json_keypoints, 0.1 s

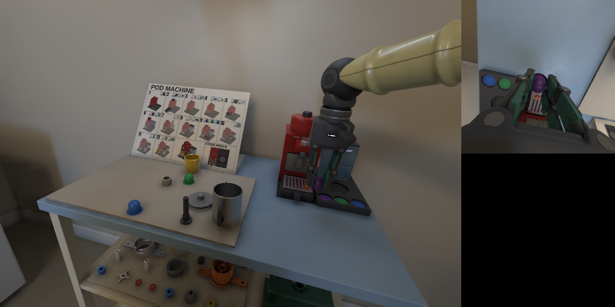R 779 -366 103, 0 0 -100, 9 100 0, 25. Camera 279 -238 341, 91 18 -38, 22 -97 7
{"arm": {"points": [779.0, -366.3, 223.5, 776.8, -388.8, 103.5, 780.7, -344.0, 103.5]}}

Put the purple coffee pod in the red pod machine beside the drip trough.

{"arm": {"points": [811.4, -397.5, 210.8, 810.7, -417.9, 91.0, 812.8, -378.7, 90.7]}}
